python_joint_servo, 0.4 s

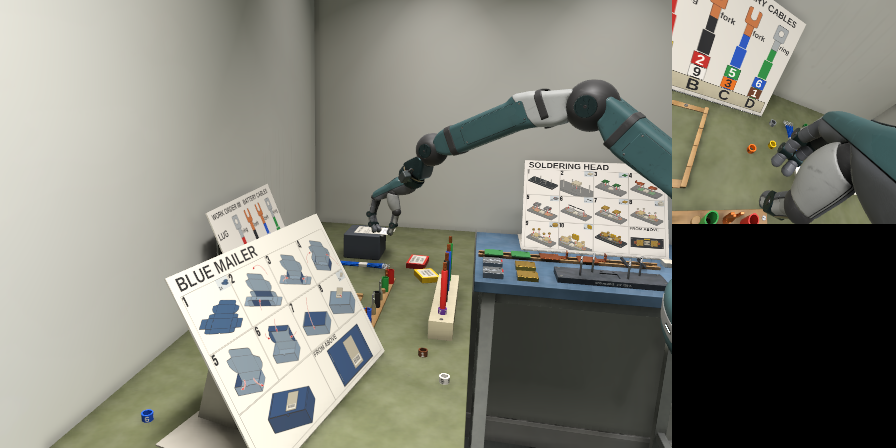R joints 13 44 70 29 9, 763 -146 977, 3 9 -100, 93 -36 0, 28, tips 15 25 124, 24 68 125, 6 68 125. Torso joints 592. Base. Camera 303 1157 1339, 40 -88 -25, -91 -41 0
arm.servo_j([0.233, 0.767, 1.223, 0.504, 0.165])
arm.gripper.move(0.028)
arm.move_thumb(0.015, 0.025, 0.124)
arm.move_index(0.024, 0.068, 0.125)
arm.move_middle(0.006, 0.068, 0.125)
torso.move(0.592)
base.move(0.000, 0.000, 0.000)

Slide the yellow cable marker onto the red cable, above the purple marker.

arm.servo_j([0.285, 1.096, 0.733, 0.655, 0.173])
arm.move_index(0.024, 0.069, 0.126)
arm.move_middle(0.006, 0.069, 0.125)
